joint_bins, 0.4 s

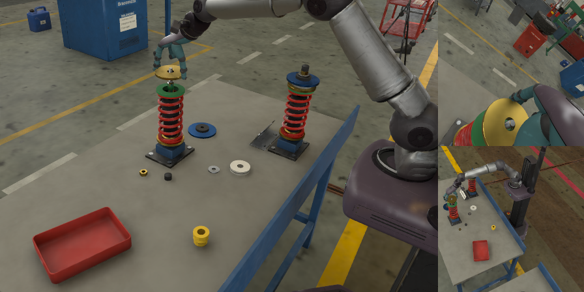R joints -13 46 -26 63 29 38 -16, 754 11 1048, 0 0 -100, 100 -1 0, 88, tips 14 -3 124, 24 100 126, 6 100 125, -10 42 56, -22 42 51. Torso joints 695. Base. Camera 65 869 1502, 42 -72 -55, -84 -54 7

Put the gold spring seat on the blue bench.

117 105 125 146 121 133 128 195 128 128 128 128 128 128 128 128 128 128 128 128 128 128 128 128 128 128 128
